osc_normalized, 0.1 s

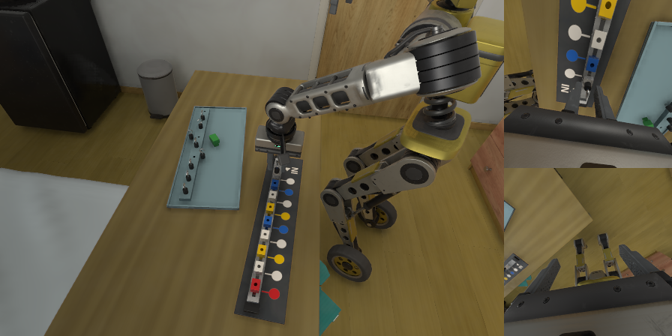R 341 -16 300, 0 0 -100, 0 -100 0, 110. L 235 495 59, 5 -9 -99, 91 42 1, 24. Base. Camera -30 984 641, 39 -56 -73, -81 -59 1

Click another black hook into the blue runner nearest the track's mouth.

[0.000, 0.000, 0.000, 0.000, 0.000, 0.000, -1.00, 0.020, -0.001, 0.104, 0.000, 0.000, 0.000, 0.56, 0.000, 0.000, 0.000]
